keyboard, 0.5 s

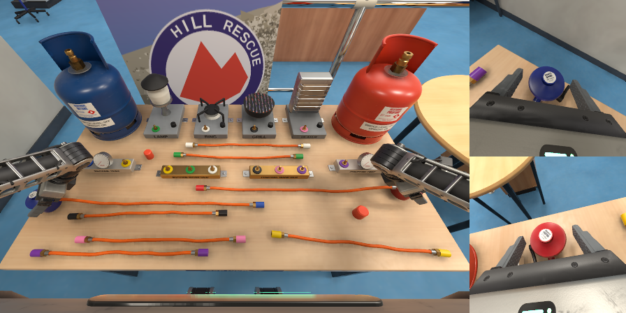R 538 527 271, 75 66 -1, -1 0 -100, 94. L -573 527 233, -77 58 -28, -34 0 94, 95. Base. Head 0 54. Camera 1323, 0 81 58, 100 0 0

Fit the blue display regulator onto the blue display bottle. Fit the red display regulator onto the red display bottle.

R> d3 f4 x37 L> a2 f3 s1 x38
